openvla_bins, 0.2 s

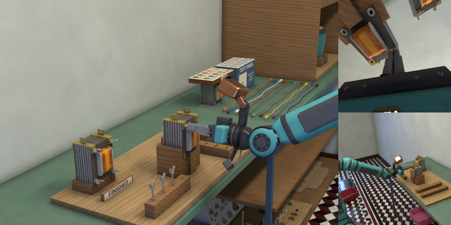R 68 43 1373, -86 -15 49, -50 2 -87, 2. Base. Camera 653, -3 -95 -31

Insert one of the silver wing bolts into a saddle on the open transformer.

128 128 128 57 116 168 0 128 128 128
